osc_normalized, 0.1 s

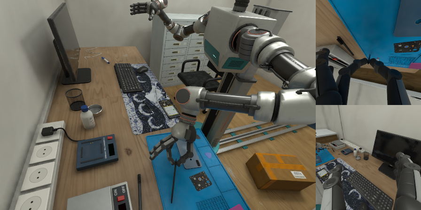R 552 -244 1176, 59 77 -24, 81 -56 18, 126, tips 0 -75 145, 23 74 147, 0 74 147, -23 74 147. L 382 583 838, 21 57 -80, -98 14 -16, 3, tips 0 12 144, 23 -92 137, 0 -9 146, -23 -92 137. Base. Camera 509 863 1333, -9 -77 -63, -99 5 9

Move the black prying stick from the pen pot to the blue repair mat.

[0.000, 0.000, 0.000, 0.000, 0.000, 0.000, -1.00, 0.000, 0.000, 0.000, 0.000, 0.000, 0.000, 0.000, 0.000, 0.000, 0.000, 0.000, 0.000, -0.004, -0.036, -0.057, 0.000, 0.000, 0.000, 1.00, 0.000, 0.000, 0.000, 0.000, 0.000, 0.000, 0.000, 0.000, 0.000, 0.000, 0.000, 0.000, 0.000, 0.000, 0.000]
